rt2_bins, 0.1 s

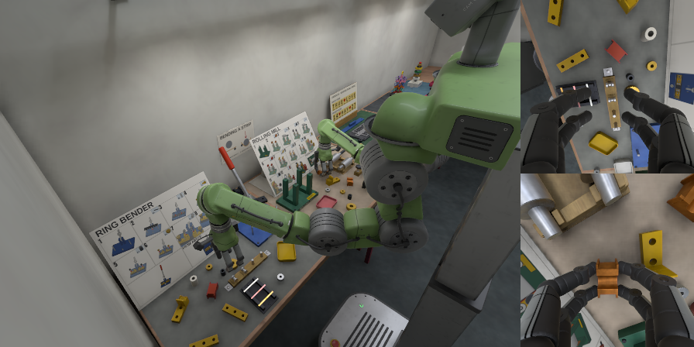R 544 -288 32, 1 0 -100, -90 44 -1, 21, tips 18 -18 145, 18 19 146, -18 19 145, -18 -18 146. L 416 433 145, 0 0 -100, 98 -17 0, 43, tips 18 29 147, 18 -29 147, -18 -29 147, -18 29 147. Base. Camera -61 698 841, 61 -55 -58, -71 -71 -7

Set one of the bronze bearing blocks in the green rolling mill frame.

0 128 134 142 129 128 119 242 128 128 128 128 128 128 128 128 128 128 128 128 128 128 128 128 128 128 168 128 128 128 128 128 128 128 128 128 128 128 128 128 128 128
